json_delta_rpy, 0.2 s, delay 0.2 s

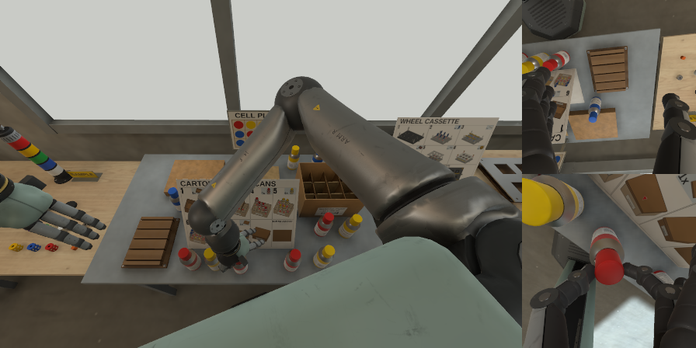R 313 -13 142, 3 -7 -100, 43 -90 8, 28, tips 0 -23 145, 23 94 136, 0 22 146, -23 88 141. L 440 341 374, -1 0 -100, 50 86 -1, 126, tips 0 76 145, 23 -74 147, 0 -74 147, -23 -74 147. Base. Camera 126 -23 805, 57 -21 -79, -34 -94 0

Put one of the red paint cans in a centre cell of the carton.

{"right": {"position": {"x": 0.9, "y": -1.3, "z": 22.2}, "rotation": {"roll": 0.0, "pitch": 0.1, "yaw": -1.2}, "grip": 0.10, "index": {"index_x": 0.0, "index_y": -4.7, "index_z": 2.9}, "ring": {"ring_x": 0.0, "ring_y": -1.0, "ring_z": 0.5}}}
